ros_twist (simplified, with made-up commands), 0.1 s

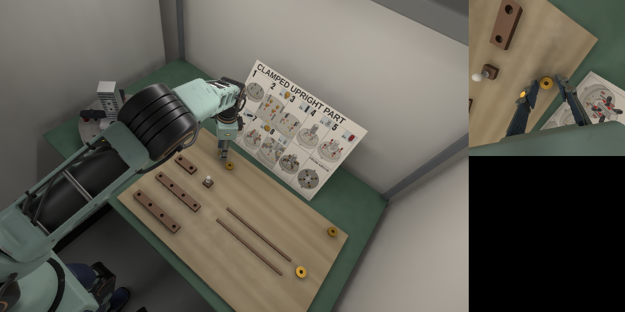R 648 15 37, 0 0 -100, 69 72 0, 45. Base. Camera 203 -291 821, 48 27 -83, 64 -76 12

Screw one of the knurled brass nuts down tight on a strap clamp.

twist: {linear: {x: 0.000, y: 0.000, z: 0.000}, angular: {x: 0.00, y: 0.00, z: 0.00}}
gripper: {position: 0.005}
cmd_vel: {linear: {x: 0.000, y: 0.000}, angular: {z: 0.00}}
